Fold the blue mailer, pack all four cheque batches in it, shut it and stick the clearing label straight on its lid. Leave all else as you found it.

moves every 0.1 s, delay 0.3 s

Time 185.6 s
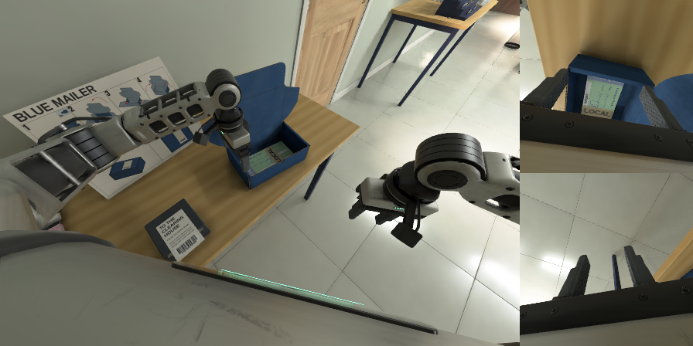C556 R559602285500600500402500521050e619550244 L475605331500600501445499584103e413563304 E512556

L438501467
L437501469
L438500470
L439500471
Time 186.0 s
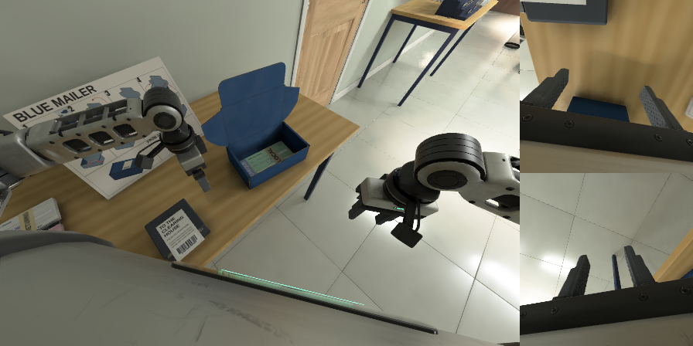C556 R559602285500600500402500521050e619550244 L449605316500600501445500584103e387555287 E512556

L439500470
L440501467
L443501464
L446502460
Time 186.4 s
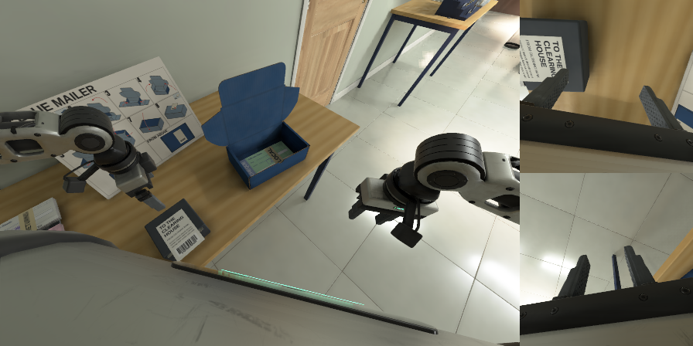C556 R559602285500600500402500521050e619550244 L422605303500600500445500584103e370527264 E512556

L449502456e518458472
L453503452e517468474
L455503450e515476479
L455505450500498500500e511484482
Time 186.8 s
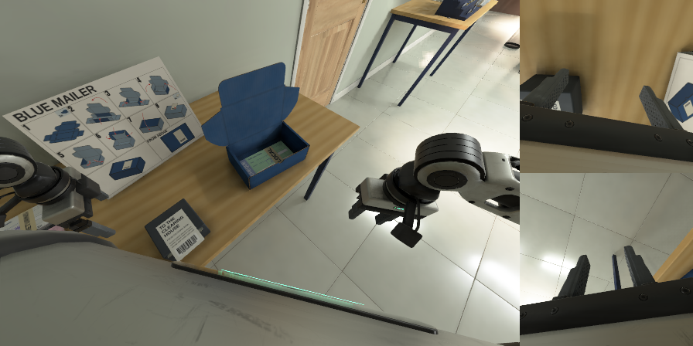C556 R559602285500600500402500521050e618550244 L397606286500600500445500584103e374498248 E512556

L454506450500496500500e506495477
L454508450500493501500e503506467
L456512452499490501500
L467521463499491500500
